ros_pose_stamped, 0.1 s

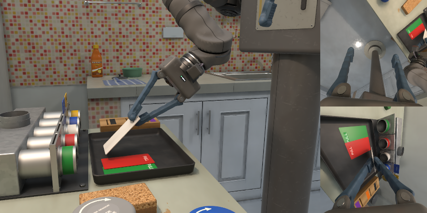R 553 -77 893, 71 -27 -65, 60 -23 76, 0. L 408 230 1101, 0 0 -100, 27 -96 0, 124. Camera 897 481 1063, -58 -78 -22, -80 60 0
right_pose: {position: {x: 0.5525, y: -0.0765, z: 0.8926}, orientation: {x: 0.749, y: 0.514, z: 0.237, w: 0.346}}
right_gripper: {position: 0.0001}
left_pose: {position: {x: 0.4082, y: 0.2296, z: 1.1009}, orientation: {x: 0.990, y: 0.138, z: -0.002, w: 0.000}}
left_gripper: {position: 0.1240}

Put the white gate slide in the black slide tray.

right_pose: {position: {x: 0.5441, y: -0.0727, z: 0.8636}, orientation: {x: 0.747, y: 0.513, z: 0.239, w: 0.350}}
right_gripper: {position: 0.0000}
left_pose: {position: {x: 0.4083, y: 0.2296, z: 1.1008}, orientation: {x: 0.990, y: 0.138, z: -0.002, w: 0.000}}
